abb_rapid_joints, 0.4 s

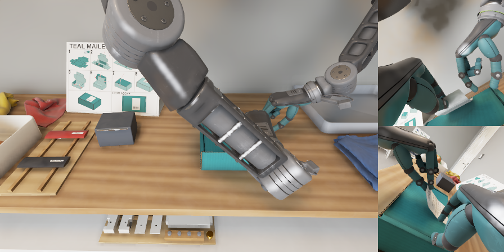R joints -34 56 -77 101 59 37 -61, -78 -127 98, 17 28 -94, 48 81 33, 13, tips 15 27 123, 16 65 124, 6 44 73, -10 40 65. L joints -37 6 -81 46 47 96 -47, -95 -36 125, 73 -25 -64, -60 21 -77, 0, tips 16 -40 124, 17 -51 126, 7 -45 64, -10 -43 57. Torso joints 591. Base. Camera -486 324 471, 76 -33 -55, -41 -91 -1
T_ROB_R: MoveAbsJ [-33.8,55.7,-77.0,101.5,58.8,36.9,-61.0], vmax, fine, tool0;
T_ROB_R: g_MoveTo 12.7;
T_ROB_R: Set_thumb [15.5,26.8,123.1];
T_ROB_R: Set_index [15.7,65.3,124.3];
T_ROB_R: Set_middle [6.3,43.7,73.3];
T_ROB_R: Set_ring [-9.9,40.1,65.4];
T_ROB_L: MoveAbsJ [-37.0,5.5,-80.7,45.8,47.3,96.2,-46.7], vmax, fine, tool0;
T_ROB_L: g_MoveTo 0.0;
T_ROB_L: Set_thumb [15.7,-40.3,124.4];
T_ROB_L: Set_index [16.8,-51.1,125.5];
T_ROB_L: Set_middle [6.5,-44.9,64.3];
T_ROB_L: Set_ring [-9.9,-42.9,56.8];
Set_torso [591.1];
Set_base [0.0,0.0,0.0];

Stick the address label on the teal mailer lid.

T_ROB_R: MoveAbsJ [-46.1,53.8,-60.1,114.5,102.3,23.8,-108.2], vmax, fine, tool0;
T_ROB_R: g_MoveTo 12.2;
T_ROB_R: Set_thumb [15.2,26.2,123.8];
T_ROB_R: Set_index [15.0,66.2,125.0];
T_ROB_R: Set_middle [6.4,43.5,73.9];
T_ROB_R: Set_ring [-9.9,40.1,65.8];
T_ROB_L: MoveAbsJ [-35.6,-0.5,-79.9,32.7,47.8,100.2,-41.0], vmax, fine, tool0;
T_ROB_L: Set_thumb [17.9,-49.3,121.4];
T_ROB_L: Set_index [18.0,-43.0,123.1];
T_ROB_L: Set_middle [6.5,-45.0,64.3];
T_ROB_L: Set_ring [-9.9,-43.0,56.8];
